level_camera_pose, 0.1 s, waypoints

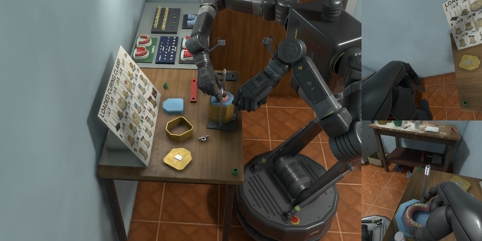R 132 1090 1256, 51 86 -10, -19 0 -98, 33, tips 15 14 124, 15 80 126, 6 45 63, -10 43 56, -22 42 51. L 190 865 926, 0 100 -1, 93 1 36, 19, tips 17 -23 107, 17 -71 108, 6 -43 74, -10 -40 66, -22 -39 59. Base. Camera 1219, -2 70 71, 100 3 0
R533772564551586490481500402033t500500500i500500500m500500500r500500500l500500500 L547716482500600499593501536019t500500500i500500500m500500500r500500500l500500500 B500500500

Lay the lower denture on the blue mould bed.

R533773564550586491482500402018t501512498i501488498 L547716482500600500593500536019t500501501m500500499
